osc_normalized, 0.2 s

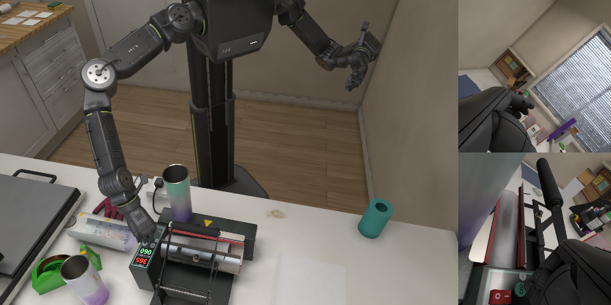R 454 -543 176, -6 -2 -100, 97 21 -7, 0, tips 18 37 68, 15 39 104, 5 37 62, -9 34 55, -19 32 50. L 499 79 553, -19 -98 -2, -98 19 9, 81, tips 13 10 103, 18 -89 104, 3 -89 105, -11 -90 102, -24 -88 86. Camera 995 -604 994, -61 38 -70, 54 84 0

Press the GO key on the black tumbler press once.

[0.006, 0.003, -0.019, 0.000, 0.000, 0.000, 1.00, 0.000, 0.000, 0.000, 0.000, 0.000, 0.000, 0.000, 0.000, 0.000, 0.000, 0.000, 0.000, 0.000, 0.000, 0.000, 0.000, 0.000, 0.000, 0.000, 0.000, 0.000, -1.00, 0.000, 0.000, 0.000, 0.000, 0.000, 0.000, 0.000, 0.000, 0.000, 0.000, 0.000, 0.000, 0.000, 0.000, 0.000]
